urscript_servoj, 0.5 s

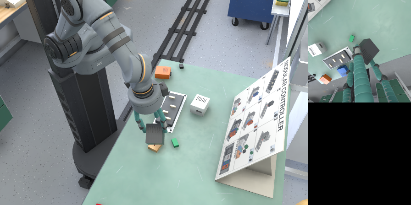R joints 61 -64 31 102 1 53 -60, 516 -63 123, 3 19 -98, 62 -77 -13, 67. Torso joints 790. Camera 981 -504 934, -49 47 -74, 71 71 -3
servoj([1.0604, -1.1097, 0.5367, 1.7852, 0.0140, 0.9335, -1.0450])
rq_move(121)
set_torso([0.790])

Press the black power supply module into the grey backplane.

servoj([1.0455, -1.0039, 0.7431, 1.6752, 0.3430, 1.4274, -1.4620])
rq_move(199)
set_torso([0.791])
